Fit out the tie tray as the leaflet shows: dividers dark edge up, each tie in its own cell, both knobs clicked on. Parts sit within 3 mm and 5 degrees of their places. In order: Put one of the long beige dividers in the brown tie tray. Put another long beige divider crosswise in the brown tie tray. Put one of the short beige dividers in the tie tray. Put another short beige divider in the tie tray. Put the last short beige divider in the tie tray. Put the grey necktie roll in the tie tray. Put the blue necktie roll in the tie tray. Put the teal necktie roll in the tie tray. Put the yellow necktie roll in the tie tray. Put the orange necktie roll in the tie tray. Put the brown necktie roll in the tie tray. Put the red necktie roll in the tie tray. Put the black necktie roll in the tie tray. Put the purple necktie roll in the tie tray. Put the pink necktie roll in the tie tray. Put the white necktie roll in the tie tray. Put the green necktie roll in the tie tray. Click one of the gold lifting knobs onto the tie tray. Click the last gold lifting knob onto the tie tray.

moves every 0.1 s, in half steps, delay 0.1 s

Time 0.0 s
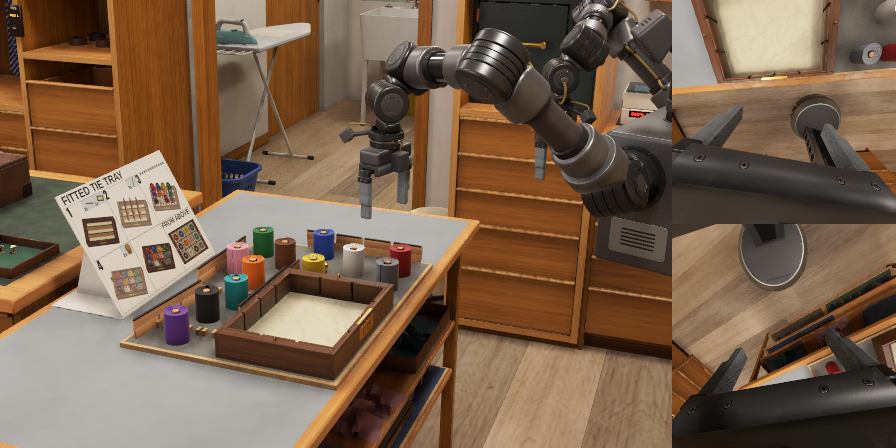C520 R622651760500600500437500423110e654569813 L524650693500600500563500577110e565570646

hold
B500500502
B500500507
B500500515
B501500523
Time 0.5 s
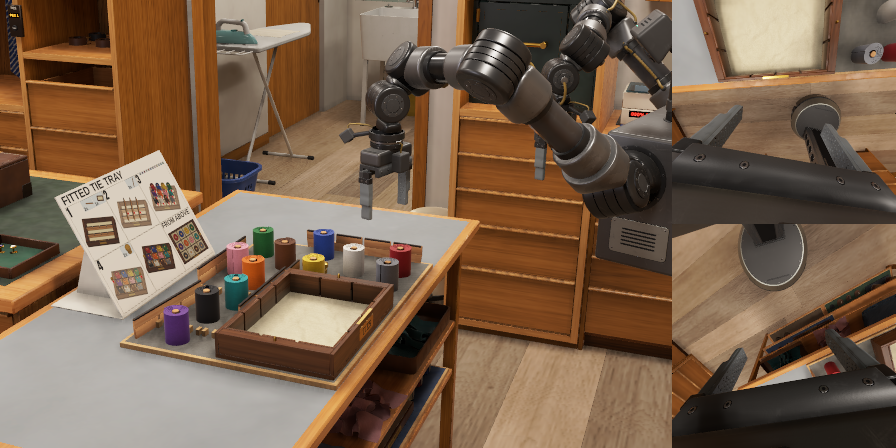C520 R621651760500600500438500422110e654569813 L524650691500600500562500578110e565570645

L499500496 B501500530
B501500537
R500500498 B501500544
B501500550
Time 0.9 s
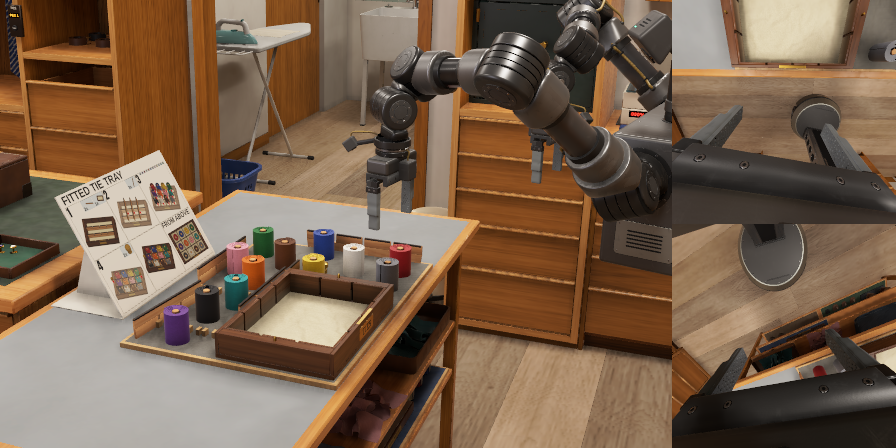C520 R617651753500600500446500416110e645569810 L526650676500600500555500584110e571570635

L502500498 B502500555
B502500562
L502500498 B502500567
B502500571
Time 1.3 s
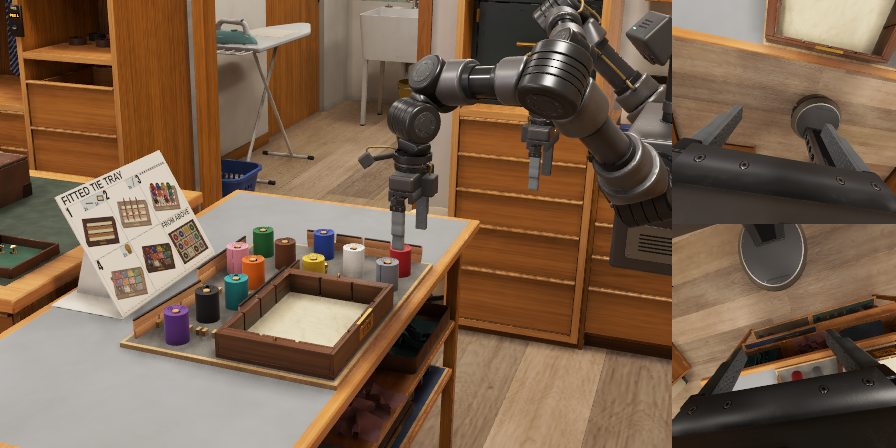C520 R610651741500600500461500408110e629569803 L535650649500600500540500592110e585570618

B502500574
B502500577
B502500581
B502500584
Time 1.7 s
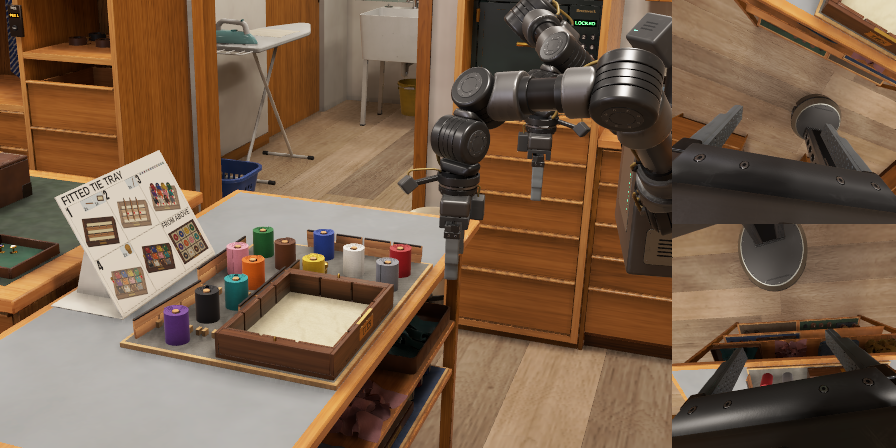C520 R605651724500600500482500402110e611569788 L552650617500600500518500598110e608570599

B502500584
B502500586
L502498500 B502500585
B503500586
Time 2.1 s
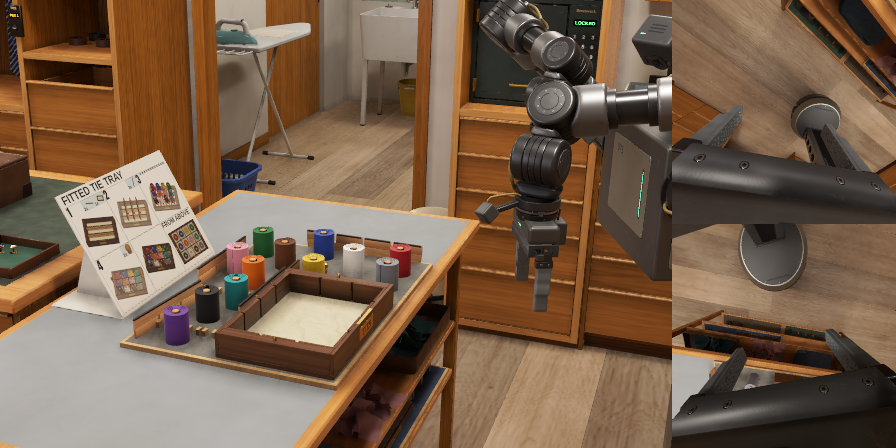C520 R604651704500600500508500400110e594569768 L580651588500600500493500600110e638570583

R502500500 B503500583
R500500500 B502500581
B502500578
B502500576
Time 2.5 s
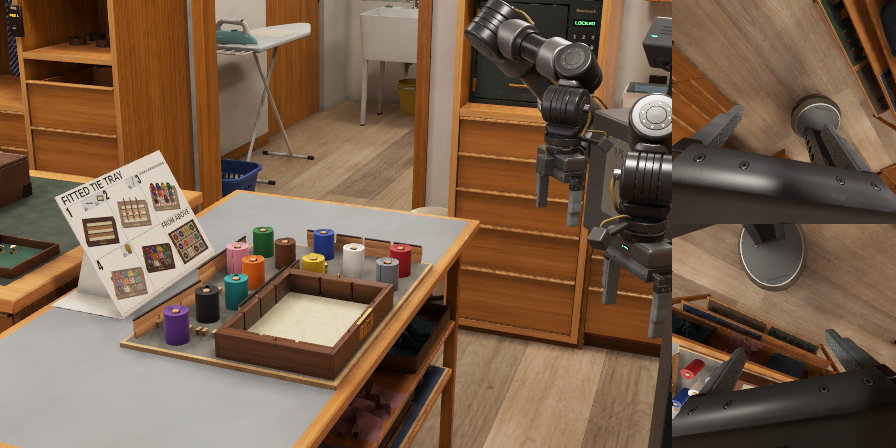C520 R608651685500600500532500405110e582569744 L613650566500600500469500595110e671570576

B502500573
B502500568
B502500562
L498500502 B502500557
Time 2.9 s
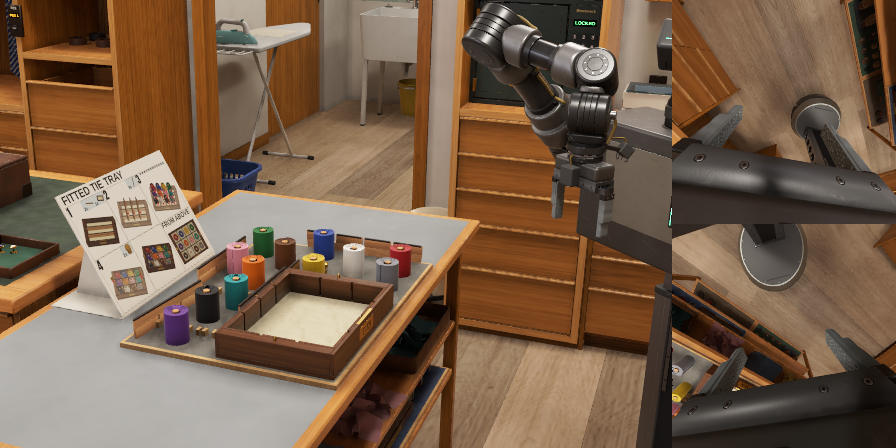C520 R616651670500600500551500414110e577569721 L645650555500600500449500586110e701570577

B501500552
B501500545
L498498502 B501500538
R498500502 B501500531
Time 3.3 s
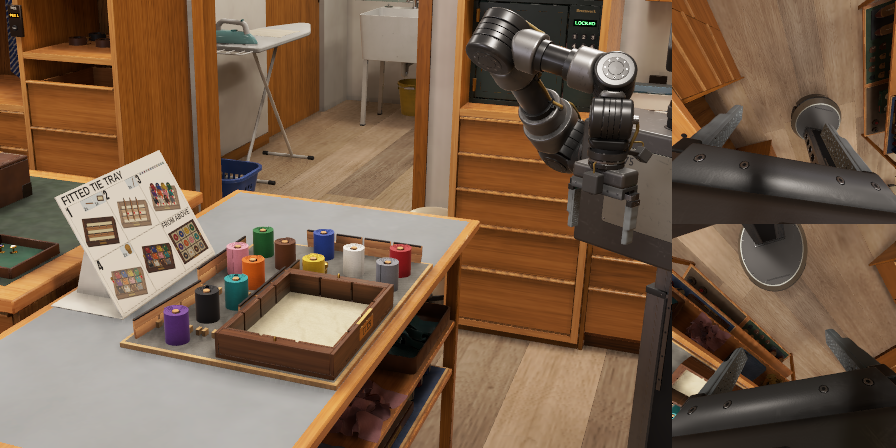C520 R622651660500600500563500422110e577569705 L669650551500600500437500578110e721570581

L496500501 B501500524
B501500517
R498500502 L496500501 B500500509
B502500503
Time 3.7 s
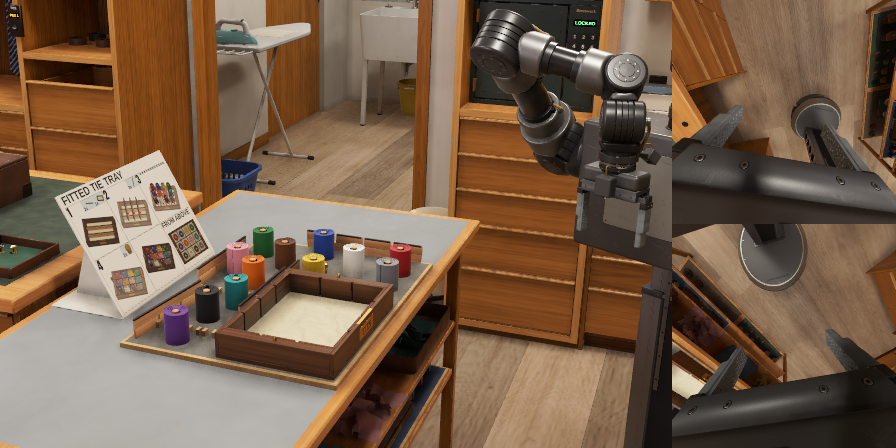C520 R626651656500600500568500427110e578569696 L679650550500600500432500573110e731570584

B509500500
B520500499
B531500499
B541500500
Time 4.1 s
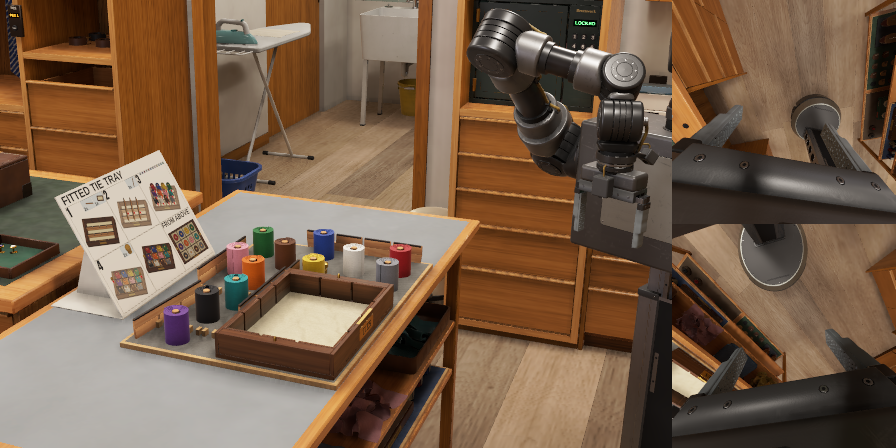C520 R622650654500600500568500427110e575569693 L675650547500600500432500573110e728570582

L493504493 B549500501
B556500501
B562500500
B566500500
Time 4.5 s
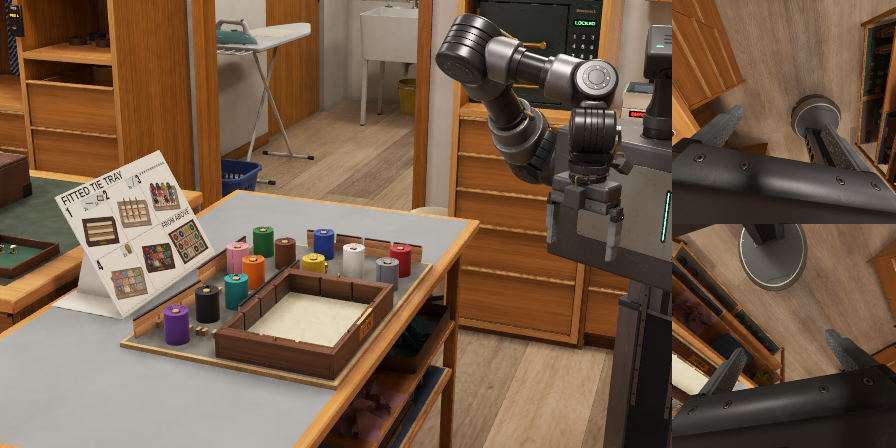C520 R606651638500600500568500427110e560569680 L659650532500600500432500573110e713570568

B567500500
B567500500
B567500500
B562500500
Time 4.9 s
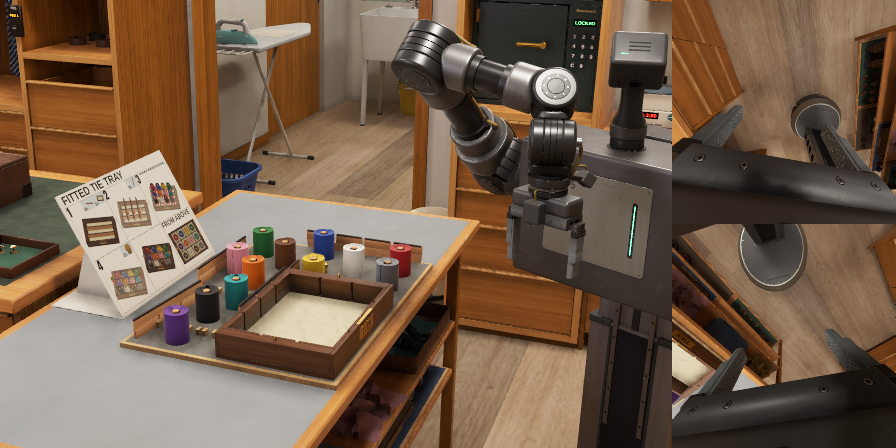C520 R584651618500600500568500427110e539569660 L637650512500600500432500573110e692570549

B555500500
R503498504 B547500500
B540500500
B529500500
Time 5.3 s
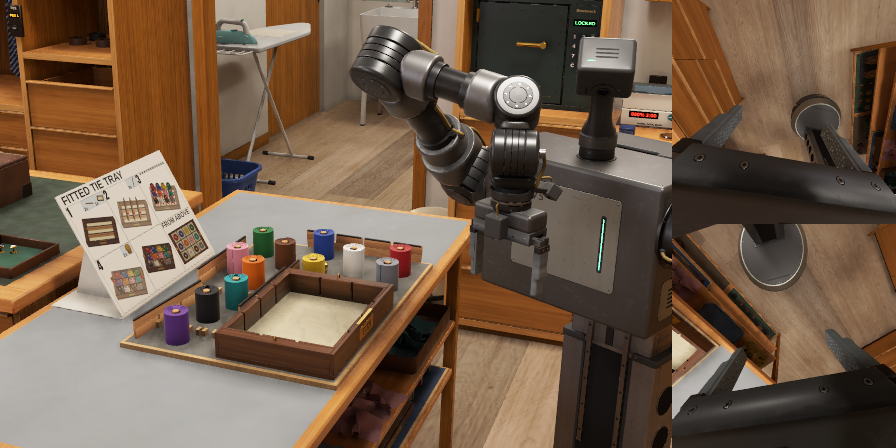C520 R567651602500600500568500427110e521569644 L620651496500600500432500573110e674570532

B519500500
hold
B502500494
B501500484
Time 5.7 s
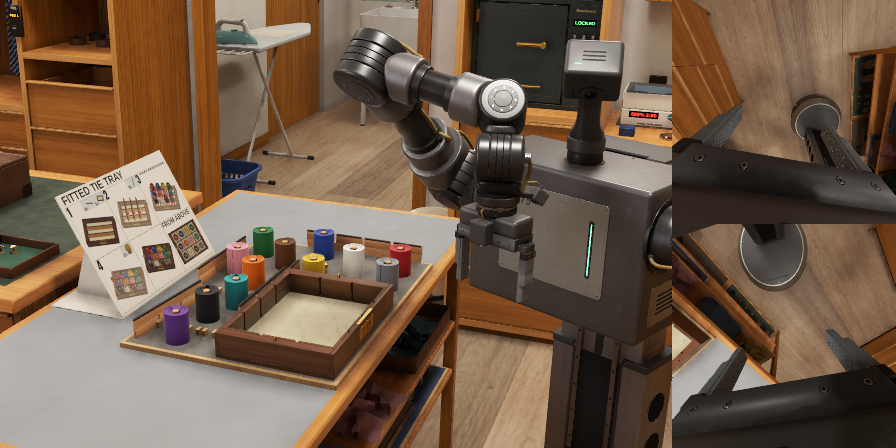C520 R562651597500600500568500427110e514569637 L615651491500600500432500573110e668570526

B502500473
L492500499 B503500463
R492502499 B504500453
B505500444
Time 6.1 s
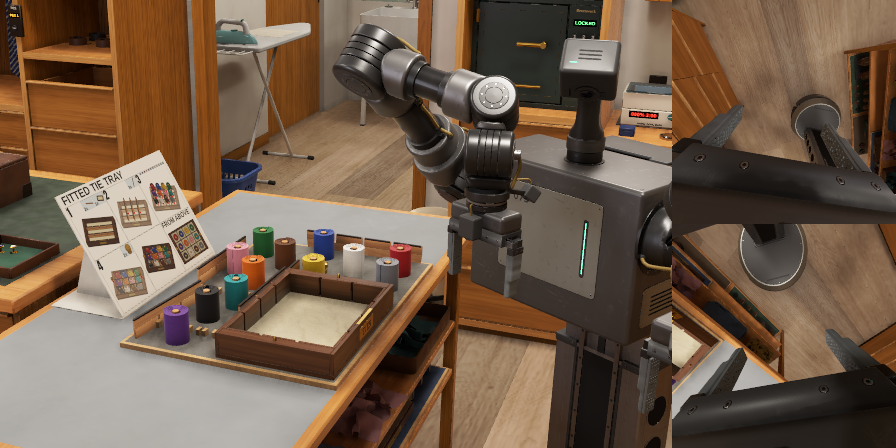C520 R557651602500600500561500421110e513569644 L600650492500600500439500579110e658570522

L498498502 B506500438
B506500431
L498500502 B507500425
R496500503 B507499422
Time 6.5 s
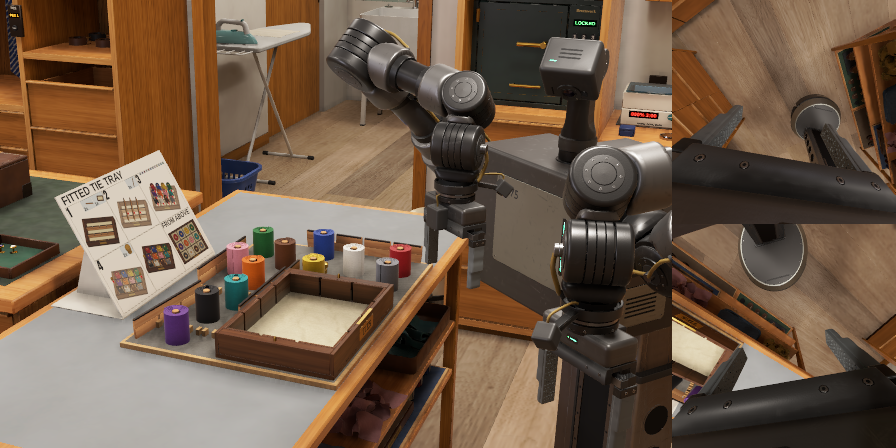C520 R546651613500600500545500411110e511569662 L567650497500600500455500589110e631570516

B508499421
B508499420
B507499421
B507499423
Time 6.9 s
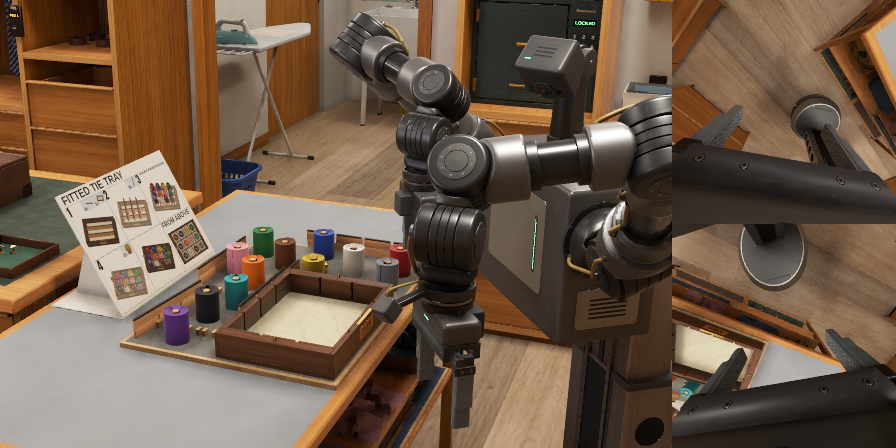C520 R535651630500600500522500403110e512569685 L528651511500600500478500597110e595570515

B507499427
B506499432
R500500500 B505500440
B505500447
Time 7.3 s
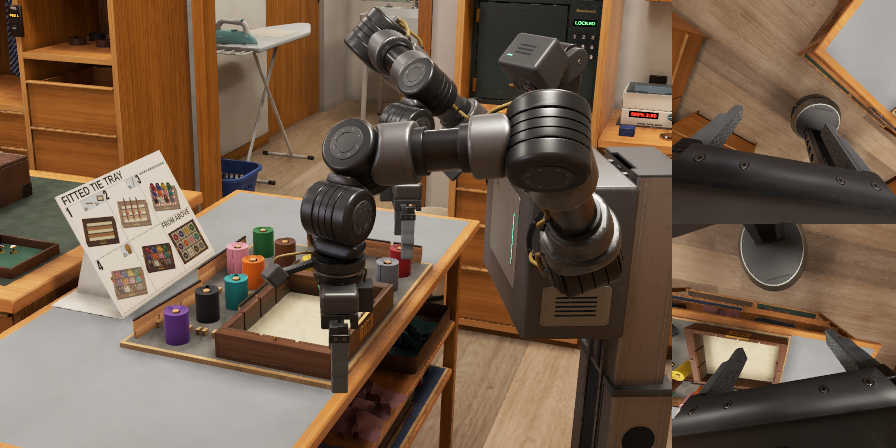C520 R529651647500600500501500400110e520569706 L497651532500600500499500600110e562570521

B505500455
R502500498 B504500465
L502500498 B502500475
B501500487
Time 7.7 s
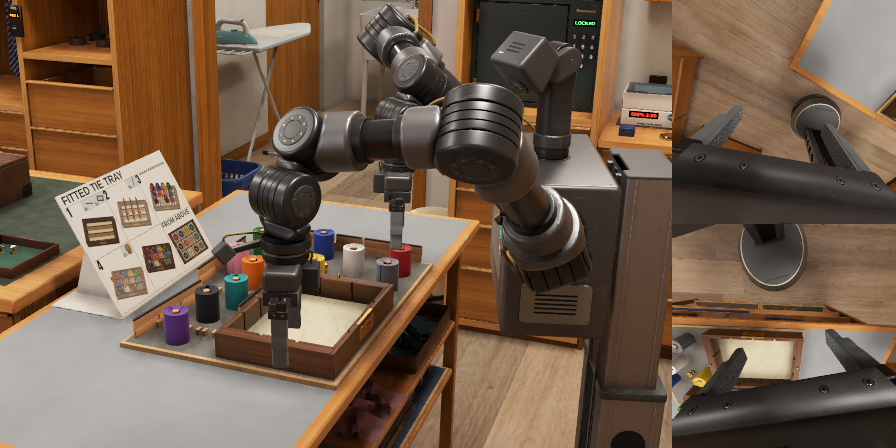C520 R527651656500600500489500401110e526569718 L481650547500600500511500599110e543570529

R504498497 L505498495
hold
L502500498
hold
